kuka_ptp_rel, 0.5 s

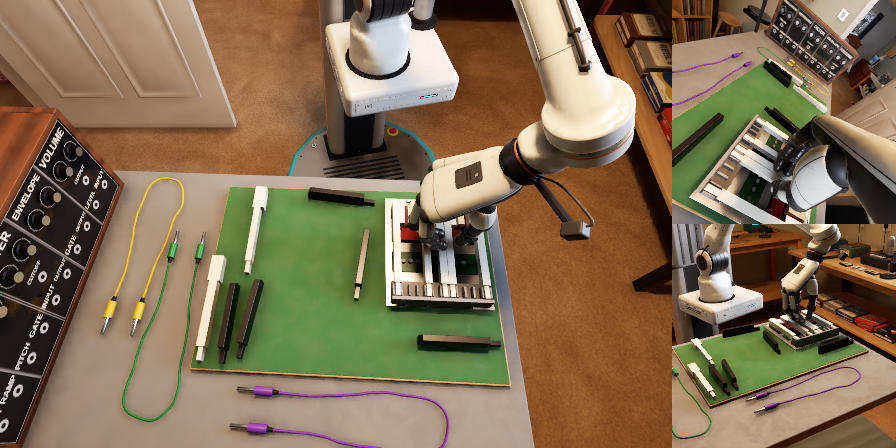R joints -7 27 87 -56 95 93, 633 -22 931, 4 13 -99, -28 -95 -14, 12, tips 21 46 177, 32 78 175, 9 82 176, -14 57 94, -31 55 85. Torso joints 455. Camera 894 -259 1545, -47 7 -88, 20 98 -3

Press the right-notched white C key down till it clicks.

PTP_REL {A1 2.72, A2 -3.52, A3 1.94, A4 -2.02, A5 1.08, A6 -3.45}
GRIP(28.7)
SET_index({index_x 1.4, index_y 4.2, index_z 0.6})
SET_middle({middle_x -0.1, middle_y 1.8, middle_z 0.9})
